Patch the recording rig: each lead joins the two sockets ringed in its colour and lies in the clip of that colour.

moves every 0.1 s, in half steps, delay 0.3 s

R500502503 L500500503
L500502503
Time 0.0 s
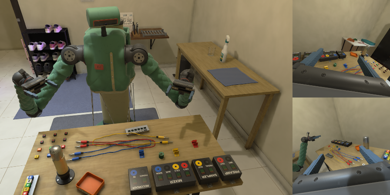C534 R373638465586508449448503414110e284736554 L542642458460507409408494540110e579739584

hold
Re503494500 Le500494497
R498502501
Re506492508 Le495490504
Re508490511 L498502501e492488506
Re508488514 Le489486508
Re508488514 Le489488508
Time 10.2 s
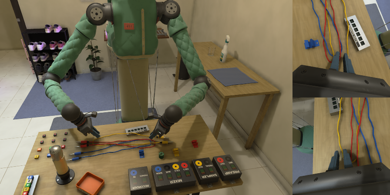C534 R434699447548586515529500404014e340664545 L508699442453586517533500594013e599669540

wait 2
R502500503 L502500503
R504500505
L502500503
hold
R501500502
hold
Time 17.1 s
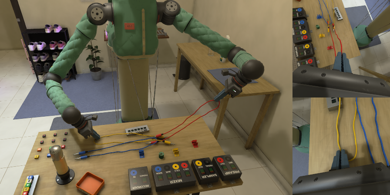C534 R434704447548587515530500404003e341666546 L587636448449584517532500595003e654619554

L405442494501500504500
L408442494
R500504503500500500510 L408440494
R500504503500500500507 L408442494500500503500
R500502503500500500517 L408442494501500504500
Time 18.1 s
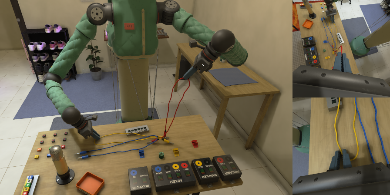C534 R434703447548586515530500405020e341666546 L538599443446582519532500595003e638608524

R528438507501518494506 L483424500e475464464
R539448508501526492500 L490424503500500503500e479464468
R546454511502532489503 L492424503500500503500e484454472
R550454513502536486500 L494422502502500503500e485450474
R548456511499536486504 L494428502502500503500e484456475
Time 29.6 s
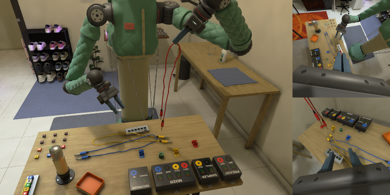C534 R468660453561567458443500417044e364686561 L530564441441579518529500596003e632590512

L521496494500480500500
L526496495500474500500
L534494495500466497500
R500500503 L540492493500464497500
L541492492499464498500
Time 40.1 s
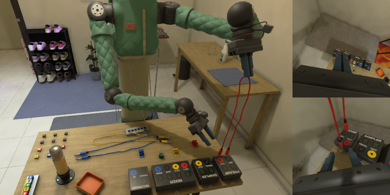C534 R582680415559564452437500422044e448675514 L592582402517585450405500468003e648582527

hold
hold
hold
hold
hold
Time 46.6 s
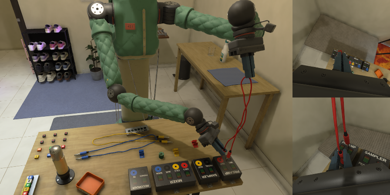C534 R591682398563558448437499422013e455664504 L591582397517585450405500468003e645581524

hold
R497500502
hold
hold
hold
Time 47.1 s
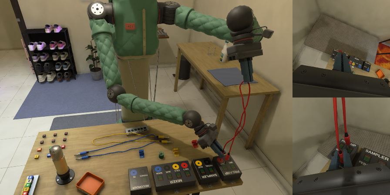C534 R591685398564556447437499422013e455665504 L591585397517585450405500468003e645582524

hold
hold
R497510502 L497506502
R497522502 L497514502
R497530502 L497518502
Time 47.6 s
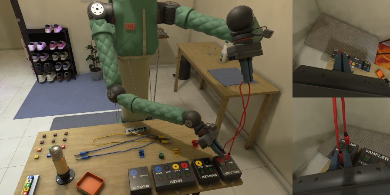C534 R591685398564556447437499422013e455665505 L591585397517585450405500468003e645582524

R498532501 L498516501
R497536502 L498516501
R497542502 L498516501
R497540502 L499512498
R497524502
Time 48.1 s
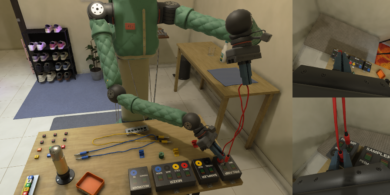C534 R591688398564555447437499422013e456666506 L590588397517585450405500468003e645584525

R497512502
R497502502
R497500502
hold
L495496506
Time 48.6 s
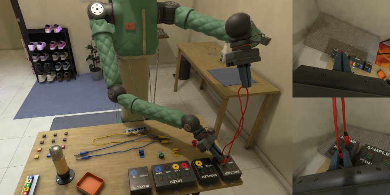C534 R591691398565555447437499422013e456666506 L591591396517585450405500468003e645585525

hold
hold
hold
hold
hold
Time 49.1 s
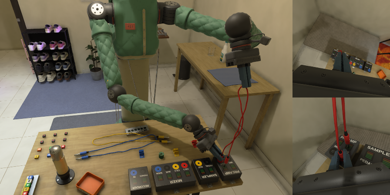C534 R591691398564556447437499422013e456666506 L590590397517585450405500468003e645585525

R497498502500500500510
R494494505 L494498505
R476484518 L478496511
R458474531 L462494519
R442474533501500502500 L452494523
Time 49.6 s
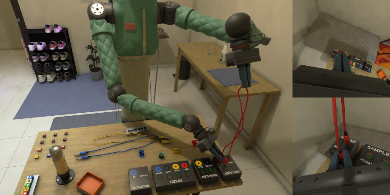C534 R590690399564556447437499422023e455666506 L590590397517585450405500468003e645585525

R430474530501500502507 L450492523
R414482519502500503500 L451494522
R400488510505500504505 L448494524
R395490506505500504500 L434490532
R393490508504498505505 L417488540e473494470
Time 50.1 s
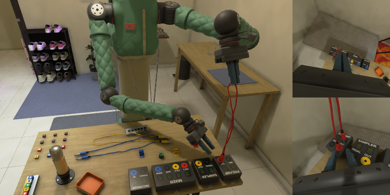C534 R574684406563557447437499423030e439673509 L579589402517585450405500468003e643585522

R393490508504498505500 L408486544
R396488505505500504504 L410488543
R398490507505500504500 L420500537
R402490509504500505500 L428508534
R440494507502500503500 L440506527
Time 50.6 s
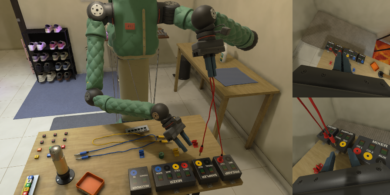C534 R546681407561562450437500422044e414674510 L558587411517585450405500468003e638584516

R478496504 L444502519
R497498502 L450492510
L452484506
L457490500
L465500494
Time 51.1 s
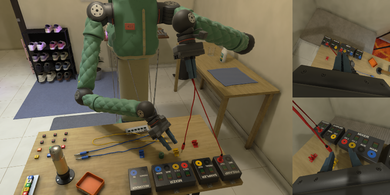C534 R533680408559564452437500422044e403674511 L544592415518585450406501467003e631587511

L476504485
L490504477500500503500
L498500477
L499496478
L500496477
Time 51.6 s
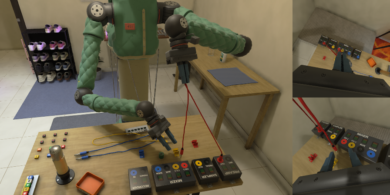C534 R532679408559564452437500422044e402674511 L539596411518585450406501467003e627589507

L500496477
L500496477
L500496480
L499498488
hold
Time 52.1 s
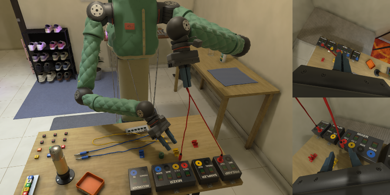C534 R532680408559564452437500422044e403674511 L540596405517585450406500467003e625588506

hold
hold
hold
hold
hold
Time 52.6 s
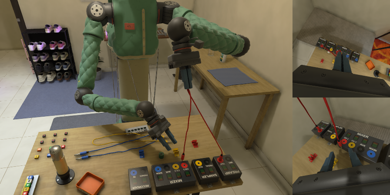C534 R532680408559564452437500422044e403674511 L540595403517585450405500467003e624588505

hold
hold
hold
R513514490499500498495
R527528480496500498492
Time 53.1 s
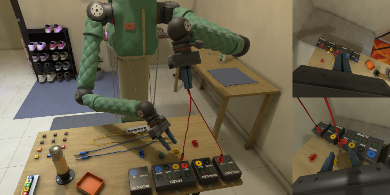C534 R532680408559564452437500422044e403674511 L540596403517585450405500467003e624588505

R532530476496500498500
R528524477496500498500
R526518481 L497498502
R521514484
R519512486
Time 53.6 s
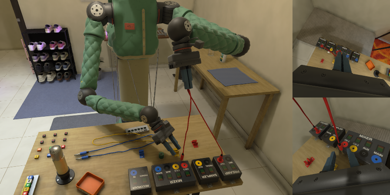C534 R539685402560562450437499422036e410674510 L540596403517585450405500467003e624588505

R519510486
R511506492
hold
hold
R497500502500500500464
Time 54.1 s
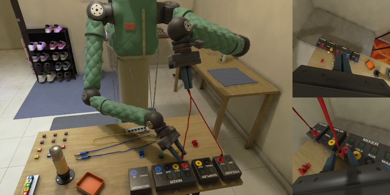C534 R544688398560562450437499422036e416672507 L540595403517585450405500467003e624588505

R497500502
hold
hold
R498496501
R497482502499500498500 L499496498
R497468502499500496500 L501494494
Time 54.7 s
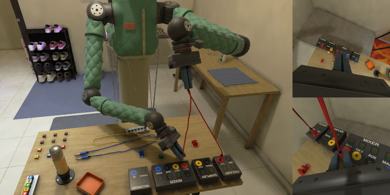C534 R544689398560562450437499422013e416672508 L540595403517585450405500467003e624588505

R497462500498500494500 L502494493
R499462496498500494500 L504494492
R504476485498500497500 L504494492
R511490474 L502494493
R511502472 L502494493
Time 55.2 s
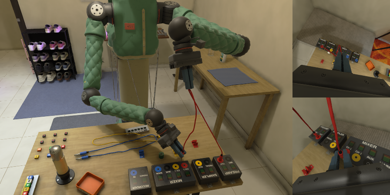C534 R544681398562560449437500422013e415672506 L541595401517585450405500467003e624587505

R509506476 L502494493
R503506488 L500496497
hold
hold
hold
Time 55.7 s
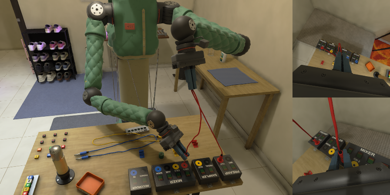C534 R547681391563559449437500422013e419669503 L543594398517585450405500467003e624587505

hold
hold
R498508501498500497500 L497508502
R497516502496500495500 L497516502
R497520502 L497520502
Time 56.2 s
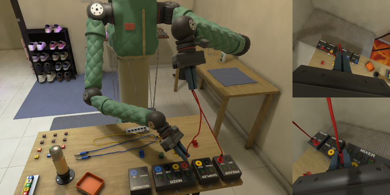C534 R547681391563559449437500422013e419669503 L543593398517585450405500467003e624587505

R498518501499500498500 L497518502
R500512503 L497512502
hold
hold
hold
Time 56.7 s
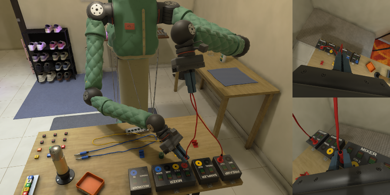C534 R547685391564557448437500422013e419670505 L543598399517585450405500467003e624589505

R498510501 L497508502
R498522501 L497514502
R498530501 L498518501
R498534501 L498518501
R498536501 L498518501
R498542501 L498518501
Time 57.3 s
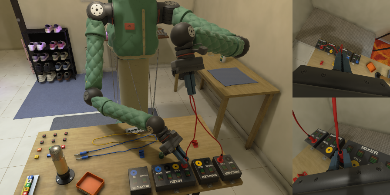C534 R547688391564556448437500422013e419671506 L543600399517585450405500467003e624590506

R498532501 L497512500
R498524501
R498514501
R498504501
R498502501
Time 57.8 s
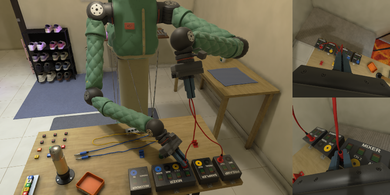C534 R547691391565555447437500422013e419672507 L543603399517585450405500467003e624592506

hold
hold
hold
hold
hold
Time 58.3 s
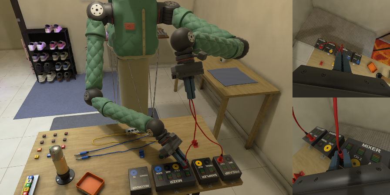C534 R547691391564556448437500422013e419672506 L543603398517585450405500467003e624592506

R498500501500500500510
R495498504
R479486518
R461472534
R457462542501500502500
R465458544504500505500 L498502507499502498500
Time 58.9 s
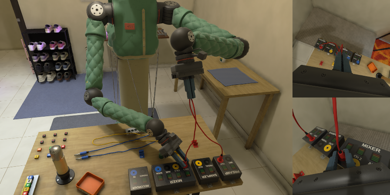C534 R545690392564556448437500422023e417672507 L543604398517585450405500467003e624592506

R480454543505500506500 L507526520499516498500
R488452544506500508500 L518550534500528500500
R495452546507500510500 L523560540501534502500
R497456550508500511497 L520560543501536502500
R501466554510500510500 L518562544500536500500
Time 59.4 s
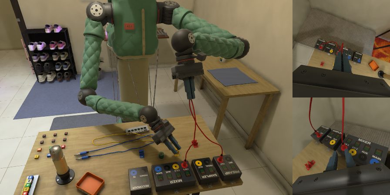C534 R537678404561561450437500423023e408673509 L545609402512585448403501478003e630595512

R505478556510500510500 L518562544500536500500
R511494554507500510496 L517560542500536500500e542518553
R516504551507502510492 L518560541500536500500
R520514550509502508500 L522558539500536500500
R522518549508500507497 L524560535501536502500
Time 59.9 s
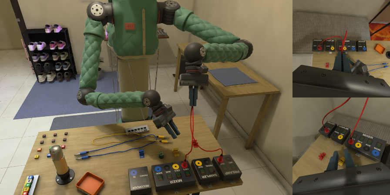C534 R538670418555570454436499423016e408673509 L550625413494585447401500512003e644602528

R522520549506500508500 L523560530500536500500
R519520548506500508500e529508508 L524558525500536500500
R519520548508500507500 L523554520500536500500
R522522549508500507492 L523550518500536500500
R520520547505500506500 L522546513502536499500
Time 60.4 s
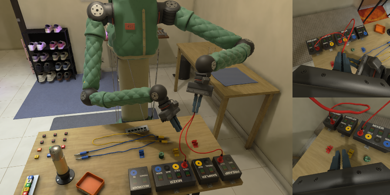C534 R545675433548578459436500423008e413675511 L558643423475585453412500548003e653605543

R519520546505500506500 L523546510502536499500
R512510529 L523546508502536499500
R503504510501500502500 L525546506502536499500
L526546505502536499500
L527546502499536498500
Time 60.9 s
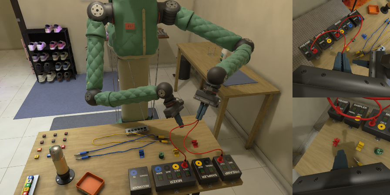C534 R550679442544582463436500423000e418678514 L564654425463585464430500572003e656607549

L528546501499536498500
L530546503500536497500
L530546503500536497500
L528546504500536497500
L527548502502536499500e481512474
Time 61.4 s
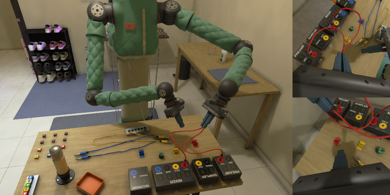C534 R550680442544582463436500424000e418678514 L573668426453586480462500592003e656611550

L524550505502534499500
L515552506499532498500
L501556512499530498500
L491550524500528497500
L486538538499522496500
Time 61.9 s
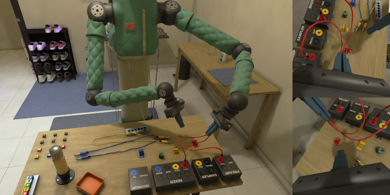C534 R550680442544582463436500424000e418678514 L580682427450586497493500600003e652614546

L480528547498518494500
R498500504 L481520544499514496500
L487510530500508497500
hold
hold
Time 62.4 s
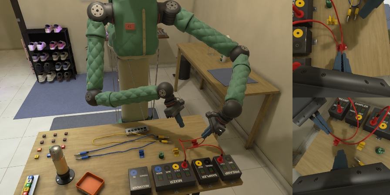C534 R550679443544582463436500423000e418678514 L576690436453588505511500599003e651618547

hold
hold
R516508481 L503498500
R536516461 L507496500500498500500
R542520453 L512498499500496500500
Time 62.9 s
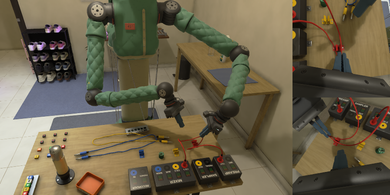C534 R550680442544582463436500424000e418678514 L576691437453588506512500599003e651618548

R541524454 L509500498
R531530462 L506504501500498500500
R524534472e527480480 L503510500499498498500
R510540487e504478475 L501520502
R502544499e498486484 L498528501
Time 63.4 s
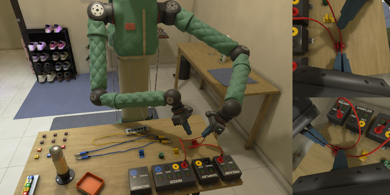C534 R561686431544582463436500423000e428674509 L578691436453588505510500600003e652617548

R497546502 L497532502
R499544506 L498530501
R499534508 L500526503
R499526508 L500522503
R496524508 L497522502
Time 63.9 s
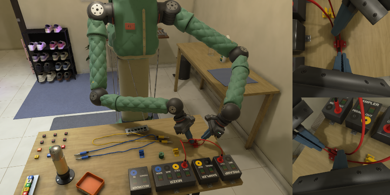C534 R562699429544582463436500424000e427673508 L579698436453588504509500600003e651620548

R496522508 L495520504
R497514512 L496514511
R498504514 L494508519
R498490511
R499476506 L498504507
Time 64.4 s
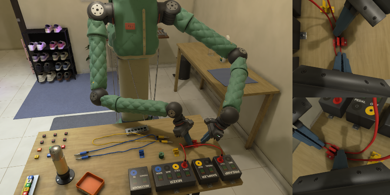C534 R562703431544582462435500424000e426675510 L579703438453588504509501600003e650622549

R497466502 L498502504
R489460508
R474456522
R459454536
R453454540
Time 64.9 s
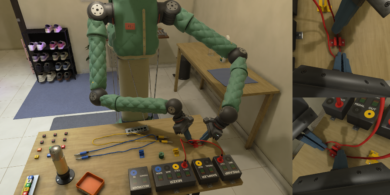C534 R561696433544582463436500424000e425674509 L578703439453588504509501600003e651622550

R457456540
R472474523
R490492507
hold
hold
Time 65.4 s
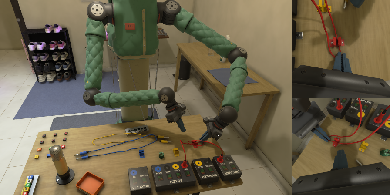C534 R551685441544582463436500424000e415675510 L578703439453588504509501600003e651622550

hold
hold
hold
hold
R492496503500498500500 L498502501500500500510
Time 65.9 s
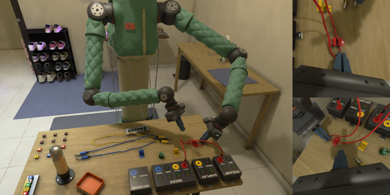C534 R551685441544582463436500424000e415674510 L578703439453588504509500600003e651622550

R462478503500490500500e474490492 L498500501500500500507
R428458504501482502500e441480484 L498500501500500500516
R409452506501478502500
R404458505501476502510 L497494502500500500509
R401474504501476502506 L501478504
R398488507501476502507 L505462506
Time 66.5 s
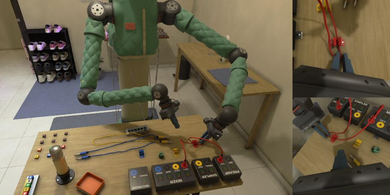C534 R538678442547582468445499417000e402671508 L578703439453588504509500600019e651622550

R395496506501476502500 L504450519
R398500507502478503500e414472512 L499448536
R394502505502478503505e414470515 L499446548
R396502505501476502505e416466515 L497446550500498500500
R396502505501476502500 L496454535501488502500
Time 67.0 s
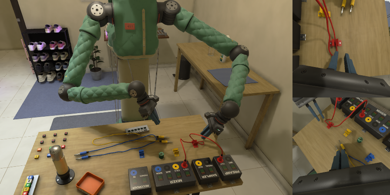C534 R511674443551584480464500407004e375663510 L579693443453588504509500600020e655617554

R392502503501478502500 L496462521501478504504
R398502504501478502500 L494472512500472507500
R396504505501478502504 L496476505499468508507
R394502505500478503500 L497478502499466508500
R394502505500476503500 L496476501499466508500
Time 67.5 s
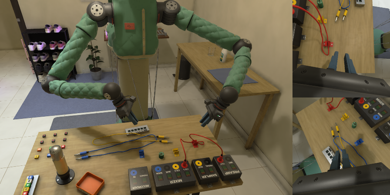C534 R483674444553584492485500401008e350653517 L578681451451587497494500600021e662612564

R396504505501476502500 L496474498499466508500
R394508505501478502503 L498474497496464508505e509488516
R399516506500478503500 L496476498496466508500e509488516
R401528504500476503500 L497476500496466508500e508490514
R404542505500476503500 L496474498496466508500
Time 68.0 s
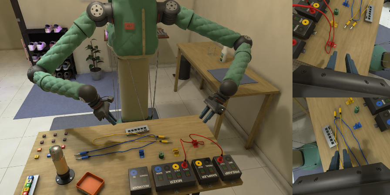C534 R454674445552585503507500400015e330640526 L578674451448583479462500593032e666608572

R416554505500478503500 L499474498495466506505
R445562506500484503500 L500474497495466506500
R478566507 L499476498495466506500
R502566506 L502476499494466505500
R512562506 L503476498494464505504
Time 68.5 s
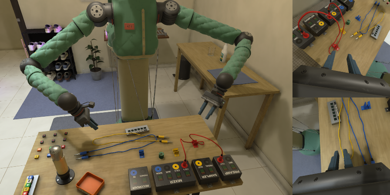C534 R432686446549586513526500404015e321634533 L578667450453578459435500576037e669605579

R511536504 L502476499494466505500
R504512502500500500500 L500474500494466505503
R498500501 L500474500494464505500
L502476499492466503500
L501486502496480501500
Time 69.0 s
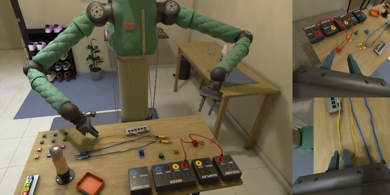C534 R433698447548587514527500404015e323639534 L578659449467573440412500548044e670605583

hold
hold
L500502500
L498500501498500501500
hold
